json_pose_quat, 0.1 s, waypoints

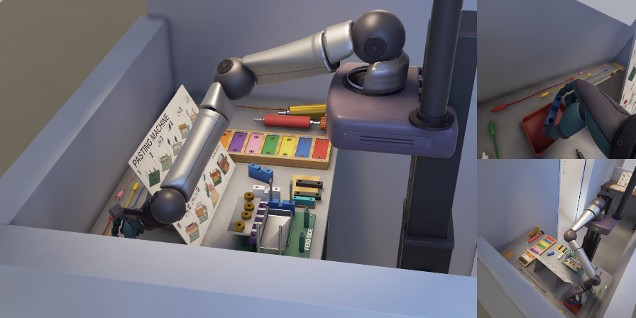R 624 224 91, 35 16 -92, 59 -80 9, 48, tips 15 4 124, 14 89 125, 6 45 63, -10 43 55, -22 42 51. Base. Camera 57 1406 1156, 19 -82 -54, -98 -20 -3
{"arm": {"position": [0.624, 0.224, 0.091], "rotation": [0.019, -0.928, -0.315, -0.195], "gripper": 0.048, "thumb": [0.015, 0.004, 0.124], "index": [0.014, 0.089, 0.125], "middle": [0.006, 0.045, 0.063], "ring": [-0.010, 0.043, 0.055], "little": [-0.022, 0.042, 0.051]}, "base": [0.000, 0.000, 0.000]}

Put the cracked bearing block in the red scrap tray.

{"arm": {"position": [0.622, 0.222, 0.041], "rotation": [0.019, -0.928, -0.316, -0.195], "gripper": 0.033, "thumb": [0.015, 0.024, 0.123], "index": [0.016, 0.069, 0.124], "middle": [0.006, 0.044, 0.063], "ring": [-0.010, 0.043, 0.056], "little": [-0.021, 0.041, 0.051]}, "base": [-0.001, 0.000, 0.000]}
